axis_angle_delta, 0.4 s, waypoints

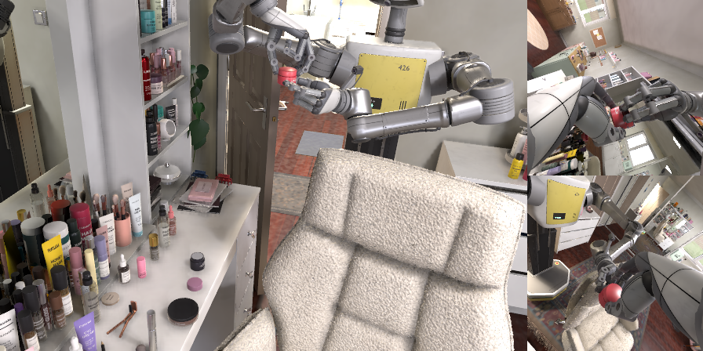R 561 -298 652, 0 1 -100, -23 97 1, 34, tips 14 25 133, 27 73 135, 7 77 135, -12 47 60. L 563 -291 624, 10 -93 34, -99 -8 6, 24, tips 14 -23 134, 17 -77 135, 7 -49 68, -11 -47 60. Camera 1656 -189 921, -88 -12 -45, -16 98 6

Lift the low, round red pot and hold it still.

right position: 0.0 -0.1 0.0; rotation: -0.05 0.02 1.00 8.5; gripper: 1.9; thumb: -0.2 4.1 -1.6; index: -0.4 -1.9 -0.6; middle: -0.1 -2.4 -1.0; ring: 0.0 0.0 0.0
left position: -0.1 0.0 0.0; rotation: 0.18 -0.46 -0.87 0.3; gripper: 0.9; thumb: 0.5 -4.2 -1.6; index: 0.6 4.4 -1.9; middle: 0.0 0.1 0.1; ring: 0.0 0.0 0.0
